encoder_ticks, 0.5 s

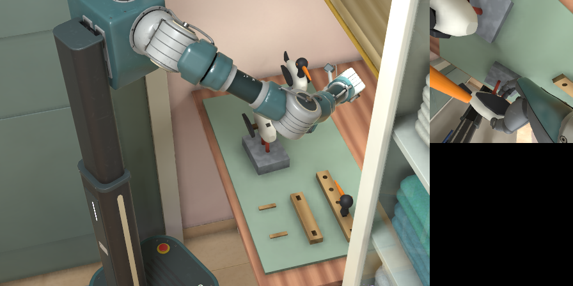R joints 46 44 -64 65 102 -106 47, 387 -205 953, -86 50 -4, 4 -1 -100, 52, tips 15 13 125, 24 80 126, 6 80 125, -10 41 61, -21 39 57. Torso joints 853. Base. Camera -656 -1238 2290, 44 56 -70, 77 -64 -3
2569,2549,1317,2791,3207,846,2583,52,15,13,125,24,80,126,6,80,125,-10,41,61,-21,39,57,853,0,0,2048

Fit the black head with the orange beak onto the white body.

2596,2540,1316,2734,3181,836,2554,51,15,14,125,24,80,126,7,80,125,-10,41,66,-21,39,60,853,0,0,2048
